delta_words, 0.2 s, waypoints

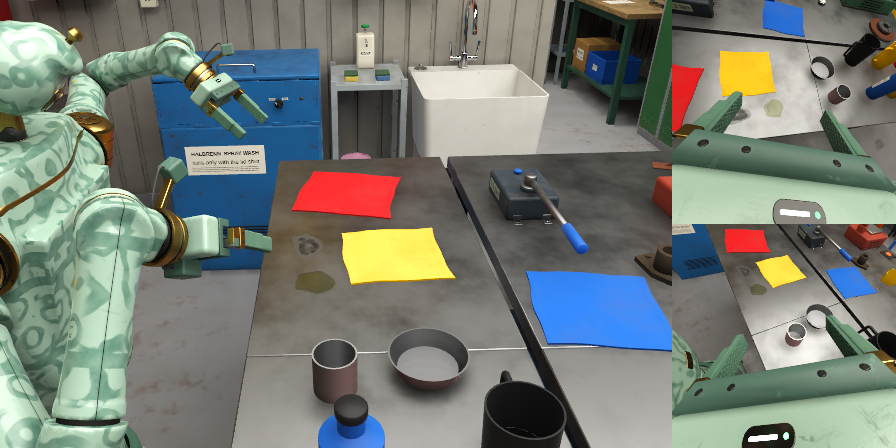R -160 422 714, 42 56 72, 91 -30 -29, 110. L -188 408 1206, 72 65 -24, -27 -5 -96, 110. Camera 1634, -1 47 88, 100 2 0

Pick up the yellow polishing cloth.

R right 1 L right 35 down 33 away 10 tipnear 6 cw 5 tipright 1 close 4
